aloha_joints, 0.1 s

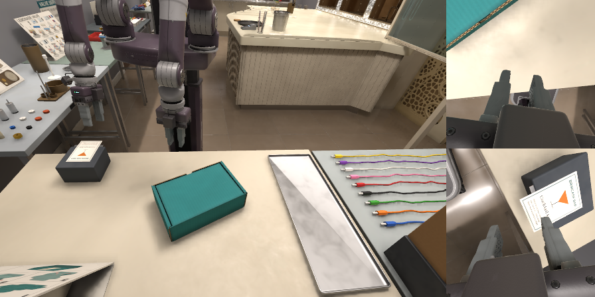R joints -9 18 52 95 -7 -1 -76, 429 -131 151, 26 4 -97, 97 2 26, 53. L joints 1 36 33 85 1 23 -5, 473 195 147, 3 -1 -100, -5 -100 1, 28. Torso joints 825. Base. Camera 991 417 581, -76 -9 -64, -16 98 6
[0.020, 0.630, 0.576, 1.490, 0.020, 0.409, -0.084, 0.30, -0.155, 0.310, 0.915, 1.659, -0.119, -0.010, -1.322, 0.57, 0.825, 0.000, 0.000, 0.000]

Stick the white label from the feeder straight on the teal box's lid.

[0.059, 0.649, 0.567, 1.464, 0.003, 0.406, -0.081, 0.30, -0.145, 0.173, 1.138, 1.612, 0.015, -0.179, -1.501, 0.54, 0.825, 0.000, 0.000, 0.000]
